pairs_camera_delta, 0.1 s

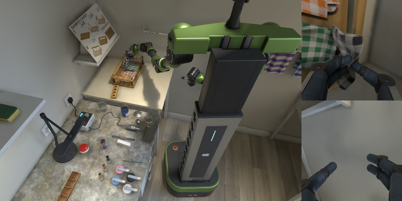R 350 -195 1688, 21 -30 93, 12 -94 -33, 59, tips 0 -39 145, 12 38 147, -12 37 146. L -212 -408 1856, -64 39 66, -73 -59 -35, 0, tips 0 7 143, 12 -7 145, -12 -8 145. Base. Camera 1219, 0 -68 -73

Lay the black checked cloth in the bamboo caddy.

R: position x=+0 y=+0 z=+0 grip=+1 thumb thumb_x=+0 thumb_y=+0 thumb_z=+0 index index_x=+0 index_y=+0 index_z=+0 middle middle_x=+0 middle_y=+0 middle_z=+0 | L: position x=+24 y=+8 z=-1 rotation rx=+0.0 ry=-0.1 rz=+0.0 thumb thumb_x=+0 thumb_y=-7 thumb_z=-4 index index_x=+0 index_y=+7 index_z=-3 middle middle_x=+0 middle_y=+8 middle_z=-3 | base forward=+0 left=+0 turn_left=+0.0
